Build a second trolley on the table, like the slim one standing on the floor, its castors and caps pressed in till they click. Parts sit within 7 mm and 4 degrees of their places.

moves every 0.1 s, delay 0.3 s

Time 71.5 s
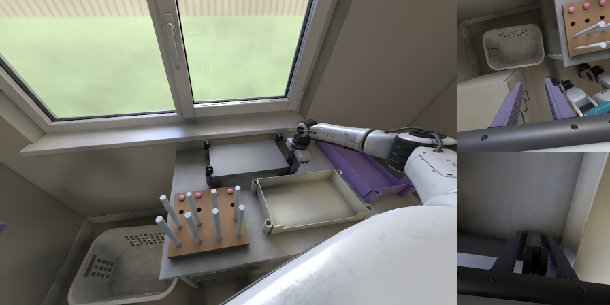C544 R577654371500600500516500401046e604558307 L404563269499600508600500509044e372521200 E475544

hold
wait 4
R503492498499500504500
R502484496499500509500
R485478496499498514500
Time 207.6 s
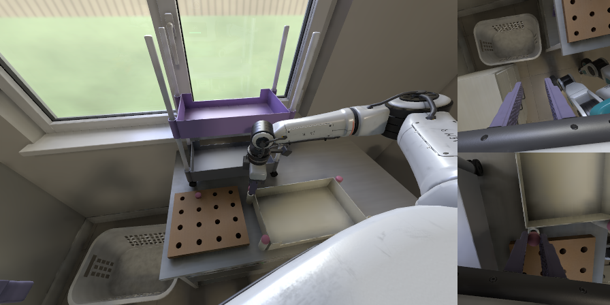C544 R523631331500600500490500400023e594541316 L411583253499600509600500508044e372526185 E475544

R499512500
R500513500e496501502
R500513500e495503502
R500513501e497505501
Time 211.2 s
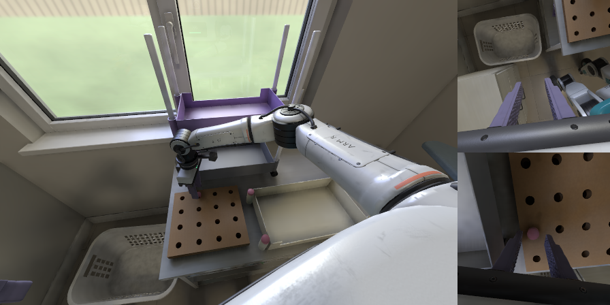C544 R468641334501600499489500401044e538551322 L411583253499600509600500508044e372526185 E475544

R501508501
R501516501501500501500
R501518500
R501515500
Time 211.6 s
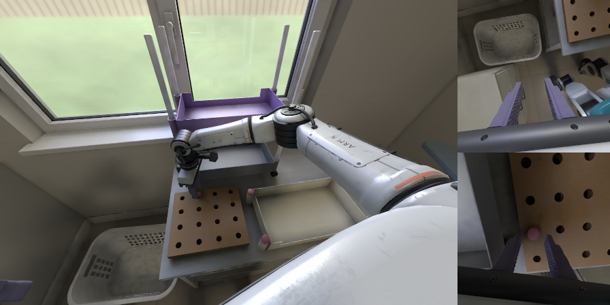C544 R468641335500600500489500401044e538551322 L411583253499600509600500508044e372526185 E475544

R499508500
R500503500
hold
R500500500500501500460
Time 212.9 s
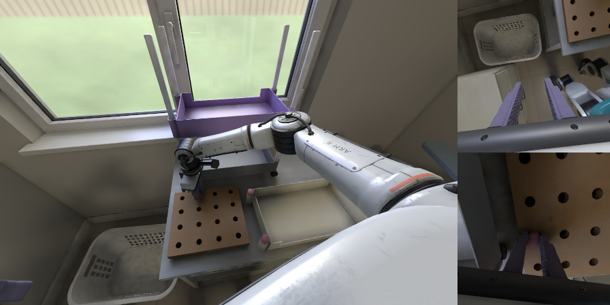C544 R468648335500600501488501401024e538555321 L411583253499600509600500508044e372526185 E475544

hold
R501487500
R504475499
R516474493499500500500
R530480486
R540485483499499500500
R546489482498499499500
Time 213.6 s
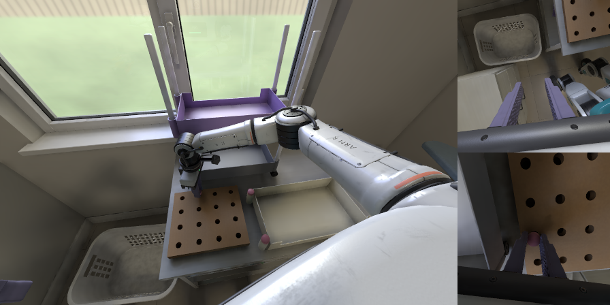C544 R470642334499600501488501401024e540552323 L411583253499600509600500508044e372526185 E475544

R549492482e545487501
R550493482498500499500e548490497
R550493484e548491494
R551494487498499499500
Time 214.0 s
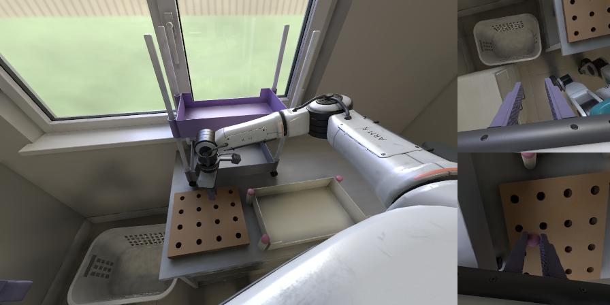C544 R485636328499600500489500401024e557546325 L411583253499600509600500508044e372526185 E475544

R551494490
R552493492
R552494495
R552494497
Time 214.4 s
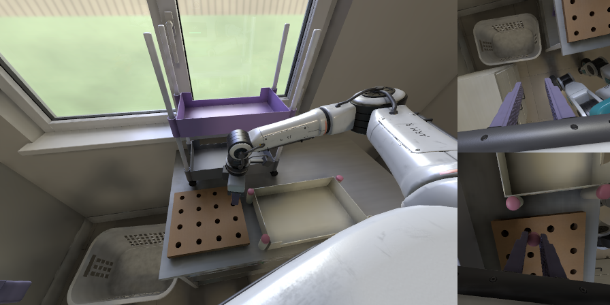C544 R510631320499600498490498401024e579542323 L411582253499600509600500508044e372526185 E475544

R552495498499499499500
R553497499e543494464
R553498499
R552500498
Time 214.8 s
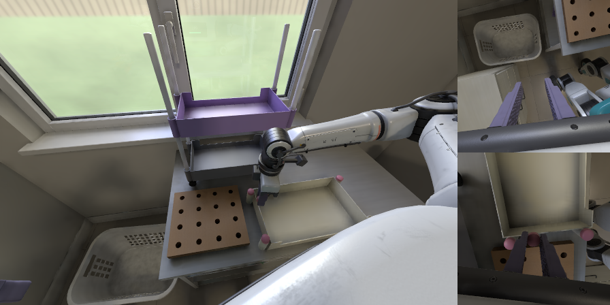C544 R533629318499600498490498401024e602540312 L411582253499600509600500508044e372526185 E475544

R552502496
R552503494
R552503493
R551503493
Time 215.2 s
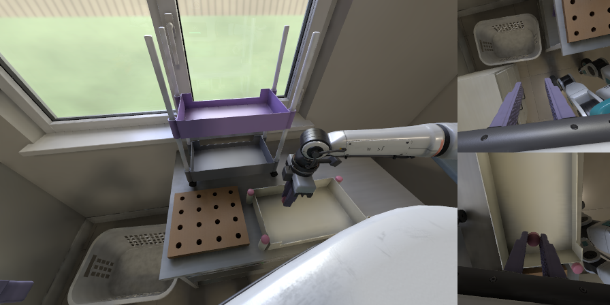C544 R556629317500600497491497400024e620539293 L411583253499600509600500508044e372526185 E475544

R551502492e515500450
R551501491
R551500491501500500500
R552499491
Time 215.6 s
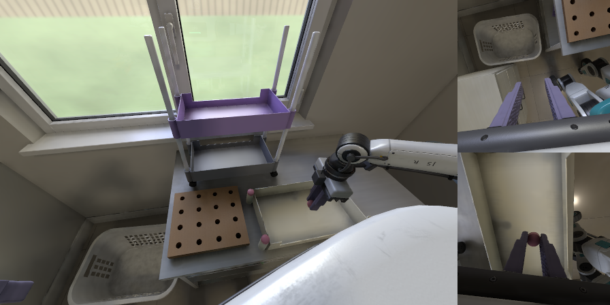C544 R579630314500600497491497400024e631539271 L411583253499600509600500508044e372526185 E475544

R552497491e501497460
R551497490e500500465
R551497491501500500500
R549499491
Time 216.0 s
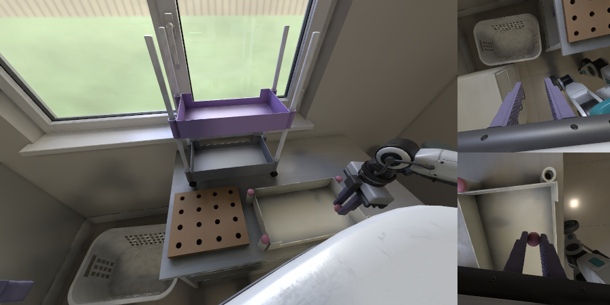C544 R601630310499600498491498400024e635538250 L411583253499600509600500508044e372526185 E475544

R541504492501500499500
R530508494
R516506497e500504496
R505502499e500504498
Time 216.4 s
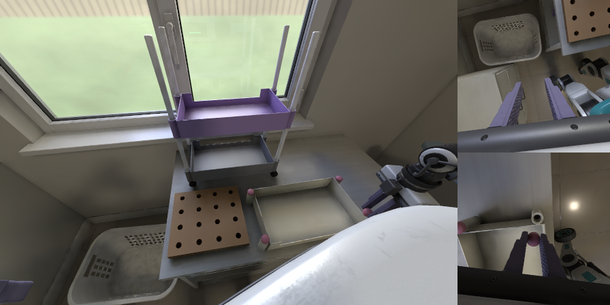C544 R623629306499600499490499400024e634537237 L411583253499600509600500508044e372526185 E475544

hold
hold
R500504500
R500508500
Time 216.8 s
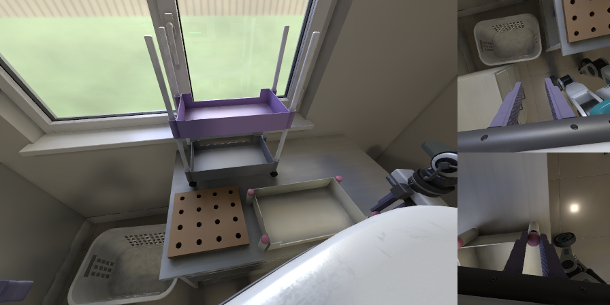C544 R629632304500600500490500400024e633537234 L411583253499600509600500508044e372526185 E475544

R500511500
R500512500
R500511500
R500510501
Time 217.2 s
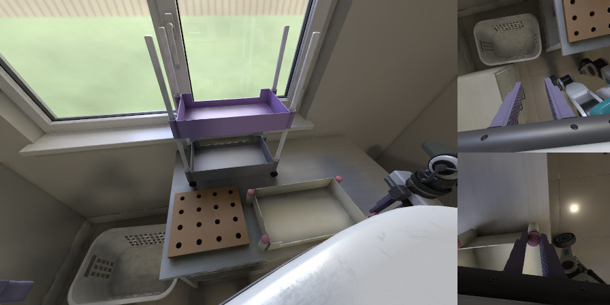C544 R629634304500600500490500400024e633537235 L411583253499600509600500508044e372526185 E475544

R499511500
R500512500
R500513500
hold
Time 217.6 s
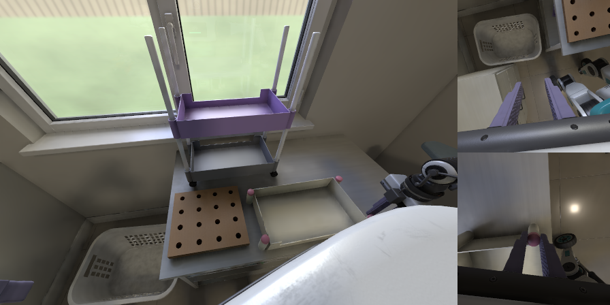C544 R629638304500600500490500400024e634538237 L411583253499600509600500508044e372526185 E475544

hold
R500507500
R500502500500500501520e500502498
R500501500e499504497
hold
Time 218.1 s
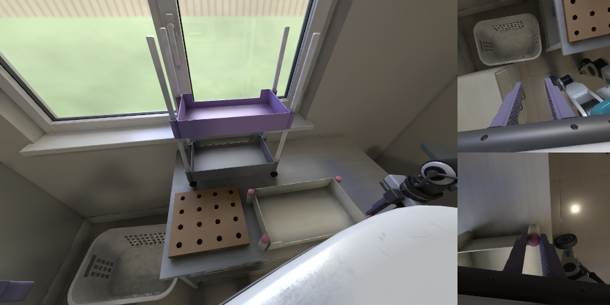C544 R630638305500600500490500400024e634538238 L412584253499600509600500508044e372526185 E475544

hold
hold
hold
R500497500
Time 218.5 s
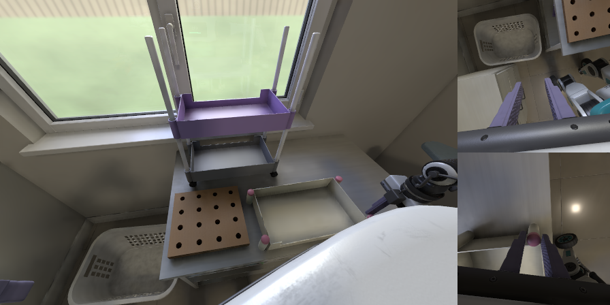C544 R629638304499600501490501400041e634539236 L411584253499600509600500508044e372526185 E475544

R500485500
R498473501500500499484
R492473506500499496500
R484479512500497493500e501496512
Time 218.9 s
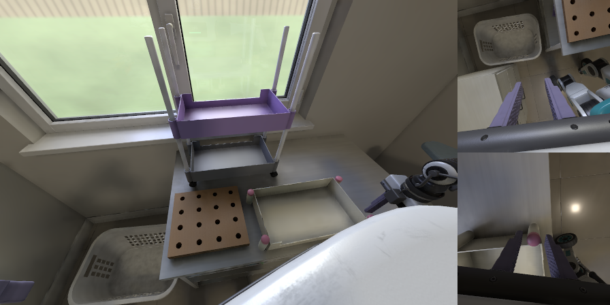C544 R629637304499600500490500400044e634539236 L411584253499600509600500508044e372526185 E475544

R473487521500495489500e504499527
R465493528500494486500e503502547
R461498531500495487500e501501558
R460501530500495488500e495505564
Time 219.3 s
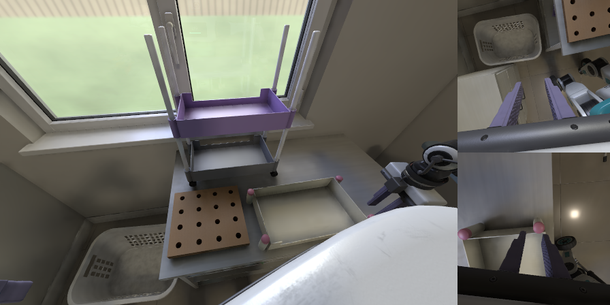C544 R626627307505600501493501400032e634535237 L411583253499600509600500508044e372526185 E475544

R460500531501495489500e489506566
R460502531501496489500
R461503531501496489500
R460504531501495488500
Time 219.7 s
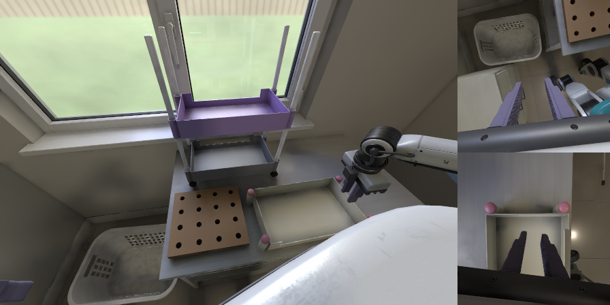C544 R607625322527596502502502400028e634536260 L411583253499600509600500508044e372526185 E475544

R460506530500494487500
R462508529500494487500
R471513523501495489500e456510543
R481516515501496492500
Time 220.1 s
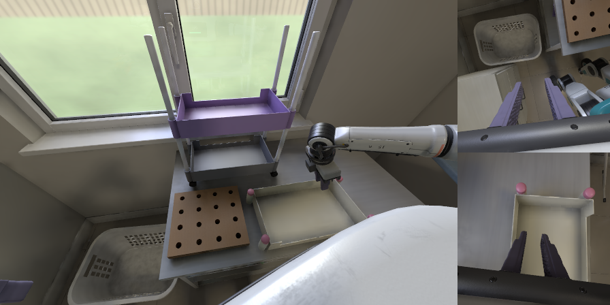C544 R590627335544590506509502400028e622540290 L411583253499600509600500508044e372526185 E475544

R491511507
hold
R500500500
hold
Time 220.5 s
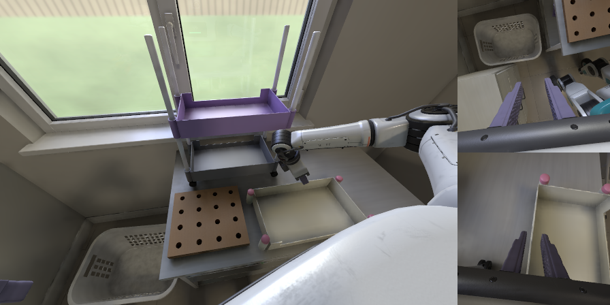C544 R579631344556582509516500401028e604545310 L411583253499600509600500508044e372526185 E475544

R500502500
R500512500
R500523501
R500531501500499499500
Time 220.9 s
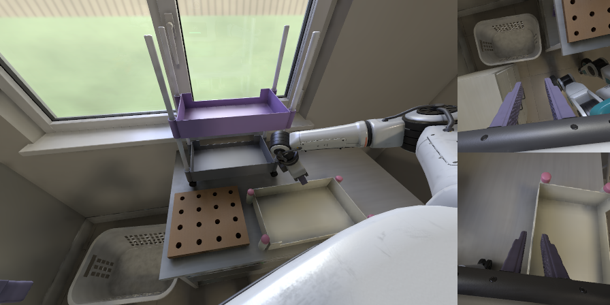C544 R579633344556582509516500401028e603545310 L411583253499600509600500508044e372526185 E475544

R500534500
R500531500
R500524500
R500514500
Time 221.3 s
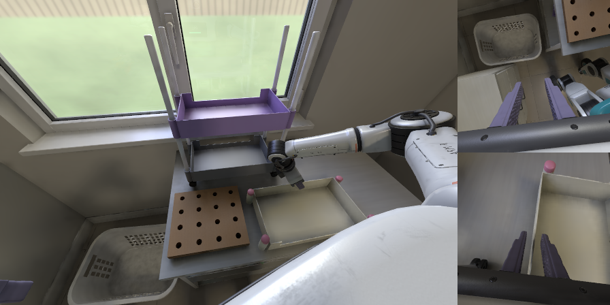C544 R579643344557582509517500401028e600549312 L411583253499600509600500508044e372526185 E475544

hold
hold
R500499500500500501472
hold
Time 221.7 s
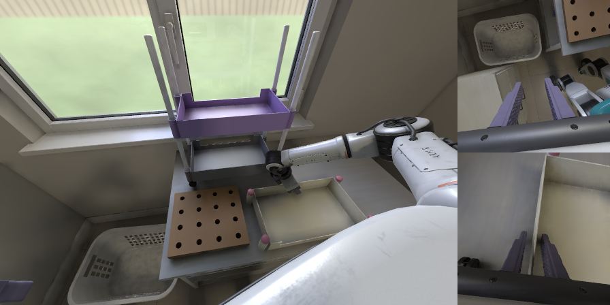C544 R579652344557582510517500401028e597554313 L411583253499600509600500508044e372526185 E475544

R500500500
hold
hold
hold
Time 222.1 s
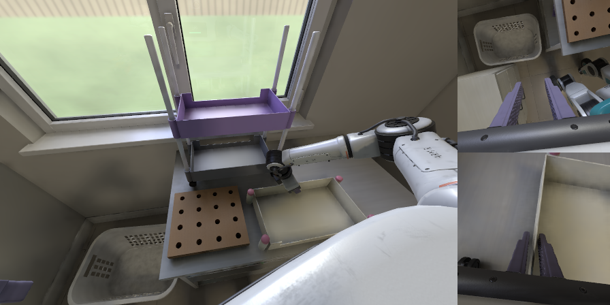C544 R579652344556582510517500401018e597553313 L411583253499600509600500508044e372526185 E475544

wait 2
R499482498502502501500
R499464495504505503500
R499452490505509505500
R500449487506511507500
R500450486507512508500
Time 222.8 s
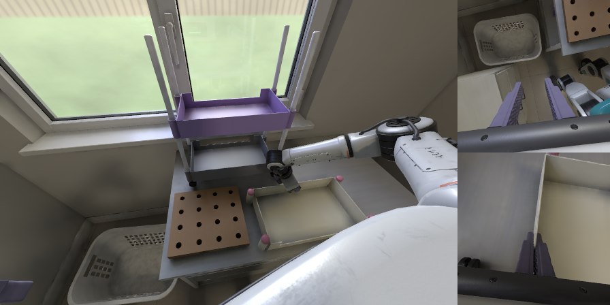C544 R579649344556582510515502401003e598552312 L411583253499600509600500508044e372526184 E475544

R499454486507513509500
R499459486507513509500
R499464486507513510500
R499468486507513510500
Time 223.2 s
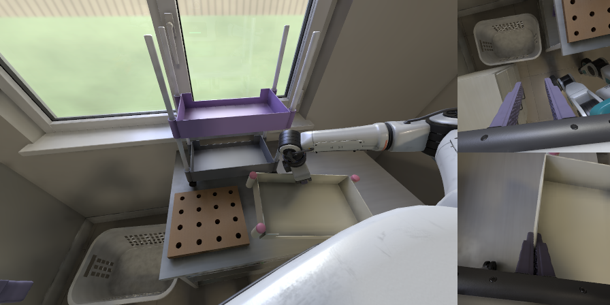C544 R578628339548587511499513401003e611544304 L411583253499600509600500508044e372526185 E475544

R499470487507513510500
R499473487506513510500
R498475487506513511500
R498476488506513511500
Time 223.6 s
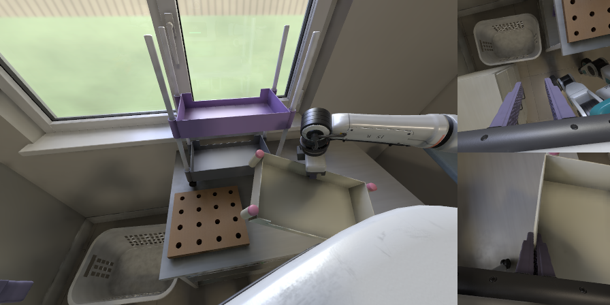C544 R578611333537592514476524406003e621539293 L411583253499600509600500508044e372526185 E475544

R498477489505513511500
R497478489505513511500
R496478490505513511500e509504476
R496478490504513512500e506507478
